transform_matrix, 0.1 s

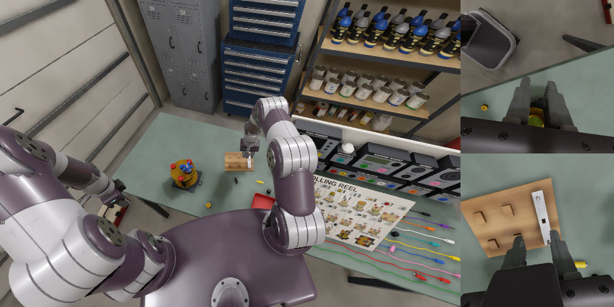R 494 -223 84, 0 1 -100, -27 -96 -1, 36. L 305 340 241, 0 0 -100, 87 50 1, 22. Base. Camera 11 -16 902, 53 -12 -84, -22 -98 0
right matrix: 0.963 -0.269 0.003 0.494 -0.269 -0.963 0.007 -0.223 0.001 -0.008 -1.000 0.084; gripper: 0.036
left matrix: -0.497 0.867 0.004 0.305 0.867 0.497 0.005 0.340 0.002 0.006 -1.000 0.241; gripper: 0.022
base: 0.000 0.000 0.000

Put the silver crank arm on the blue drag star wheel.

right matrix: 0.976 -0.218 0.008 0.496 -0.218 -0.976 -0.003 -0.239 0.009 0.001 -1.000 0.070
left matrix: -0.498 0.867 0.003 0.305 0.867 0.498 0.004 0.340 0.002 0.005 -1.000 0.241
